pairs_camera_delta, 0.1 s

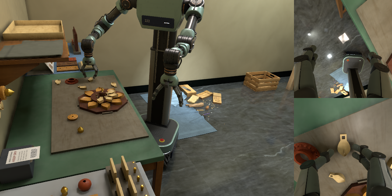R -420 -163 1691, -6 88 47, 100 2 7, 45, tips 0 -32 145, 12 31 147, -12 31 147. L 105 11 1189, -5 88 47, -94 -20 27, 126, tips 0 75 145, 12 -74 147, -12 -74 147. Base. Camera 720, 5 -88 -47

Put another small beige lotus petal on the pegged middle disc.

R: position x=+0 y=+2 z=+0 rotation rx=+0.0 ry=+0.0 rz=+0.1 grip=+1 thumb thumb_x=+0 thumb_y=-1 thumb_z=+0 index index_x=+0 index_y=+0 index_z=+0 middle middle_x=+0 middle_y=+0 middle_z=+0 | L: position x=+0 y=+0 z=+0 rotation rx=+0.1 ry=+0.0 rz=+0.0 | base forward=+0 left=+0 turn_left=+0.0
